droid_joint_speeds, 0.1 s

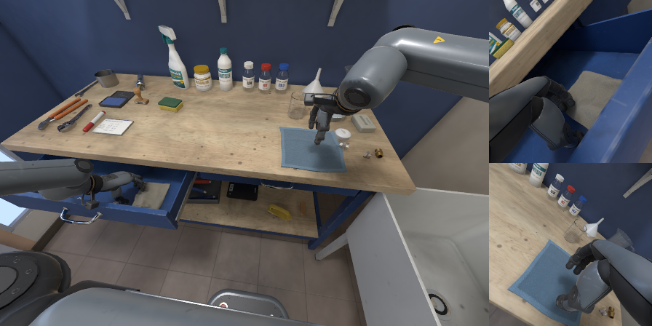R joints 93 77 -80 109 -104 67 -122, 558 -140 294, 0 -1 -100, 100 1 0, 50, tips 17 13 124, 26 79 125, 6 80 125, -16 80 121. L joints 54 107 -96 109 142 -11 -55, 422 481 31, 2 -1 -100, -92 38 -2, 49, tips 17 -14 124, 26 -79 125, 6 -80 124, -15 -79 121. Torso joints 621. Camera 126 11 626, 65 9 -76, 14 -99 0

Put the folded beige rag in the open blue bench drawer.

[0.01, 0.02, 0.01, 0.02, 0.00, 0.01, 0.01, 0.48, 0.000, 0.000, 0.000, 0.000, 0.000, 0.000, 0.000, 0.000, 0.000, 0.000, 0.000, 0.000, -0.11, -0.06, 0.22, -0.24, 0.63, -0.63, -1.11, 0.52, 0.000, -0.028, 0.000, -0.002, 0.016, 0.000, 0.000, 0.009, 0.000, 0.000, 0.000, 0.000, 0.000]
